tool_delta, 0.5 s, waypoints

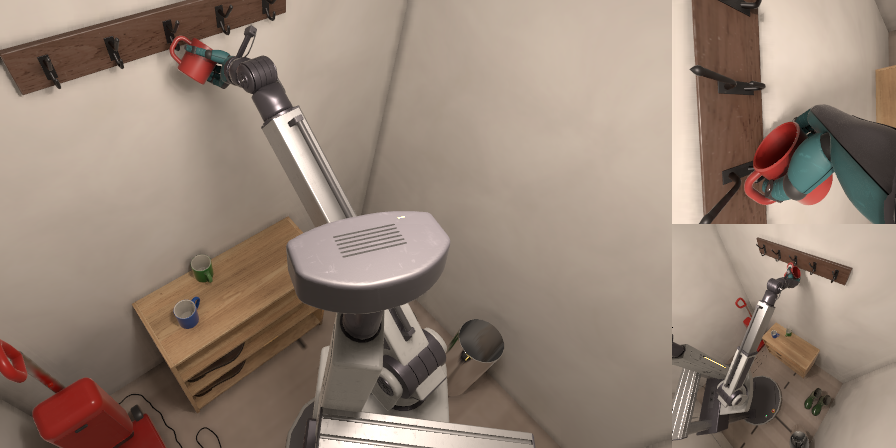R -282 659 1003, -94 -6 34, 19 74 65, 64, tips 14 7 123, 21 90 123, 4 82 124, -13 84 120, -28 90 104. Camera 2267, 7 79 60, 100 -9 0

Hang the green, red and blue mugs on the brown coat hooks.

R496517516500500500485t502540489i500482501m500486498r500494499l500502499
